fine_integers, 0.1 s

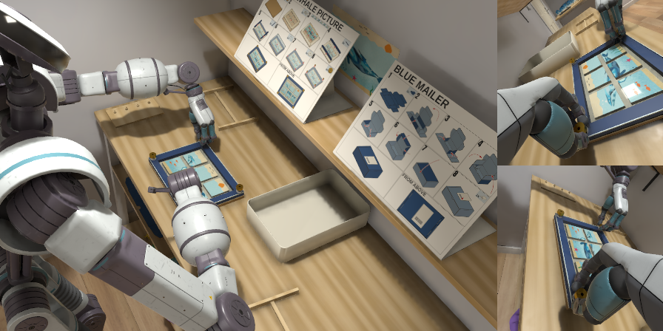R 444 105 54, -1 0 -100, 57 82 -1, 12, tips 21 42 152, 34 73 153, 8 77 154. L 653 397 54, 2 -1 -100, -16 99 -1, 13, tips 22 -43 152, 34 -76 154, 9 -76 153. Base. Camera -26 -972 1342, 40 61 -68, 86 -51 5
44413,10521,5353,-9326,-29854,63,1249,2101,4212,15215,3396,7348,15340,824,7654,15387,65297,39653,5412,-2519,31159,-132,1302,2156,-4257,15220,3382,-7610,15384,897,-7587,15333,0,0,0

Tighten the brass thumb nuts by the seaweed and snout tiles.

44410,10684,5366,-16024,-27060,53,0,2407,6431,14408,3139,6234,14935,812,6546,14888,65360,39482,5523,4378,31063,-114,53,2339,-6583,14374,3184,-6316,14986,863,-6553,14868,3,-15,-2
